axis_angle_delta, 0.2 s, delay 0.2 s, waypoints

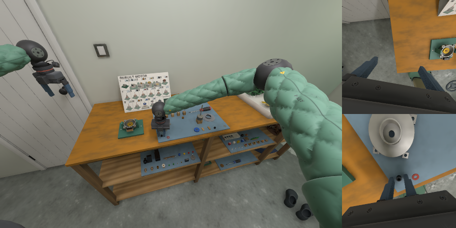R 646 111 877, 0 0 -100, 6 -100 0, 26. L 656 652 1149, 0 0 -100, 0 -100 0, 110. Camera 148 13 1460, 78 6 -63, 7 -100 0

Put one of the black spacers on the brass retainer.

right position: 0.0 0.0 0.1; rotation: 0.95 -0.13 0.28 0.2; gripper: 0.8
left position: 0.0 0.0 0.0; rotation: 0.84 -0.43 -0.34 0.1
